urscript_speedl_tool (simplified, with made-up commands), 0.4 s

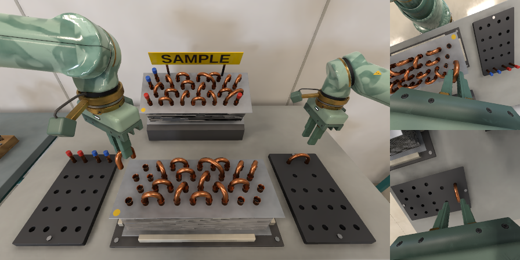R 360 377 405, 0 100 -1, 2 1 100, 26. L -157 286 265, -1 100 1, -85 -1 52, 12. Base. Head 0 41. Camera 526, 0 65 76, 100 0 0

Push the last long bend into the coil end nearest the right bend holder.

right: speedl(in_tool([-0.027, 0.011, 0.107, 0.00, -0.01, -0.02]), a=5)
right: rq_move(194)
left: speedl(in_tool([-0.013, -0.060, 0.043, 0.01, 0.00, -0.05]), a=5)
left: rq_move(255)
set_base([0.000, 0.000, 0.000])
set_head([0.00, 0.00])
